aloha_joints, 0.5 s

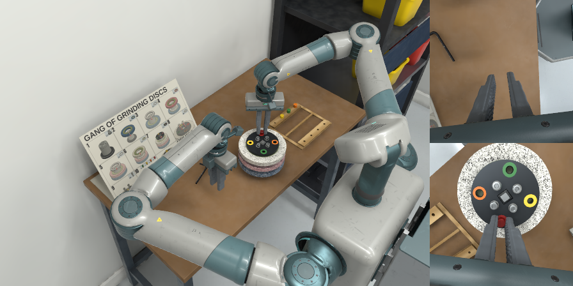R joints 115 50 -113 117 -78 80 112, 532 -265 131, 1 0 -100, 76 66 1, 14. L joints 95 23 -83 115 98 -96 -1, 493 39 147, 0 0 -100, -100 7 0, 22. Torso joints 661. Base. Camera -75 694 1275, 45 -51 -73, -77 -64 -2
[1.666, 0.399, -1.454, 2.013, 1.713, -1.670, -0.019, 0.17, 2.014, 0.866, -1.976, 2.044, -1.353, 1.389, 1.958, 0.11, 0.661, 0.000, 0.000, 0.000]

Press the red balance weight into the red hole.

[1.665, 0.398, -1.455, 2.008, 1.714, -1.670, -0.023, 0.17, 1.992, 0.864, -1.985, 2.045, -1.375, 1.373, 1.962, 0.00, 0.661, 0.000, 0.000, 0.000]
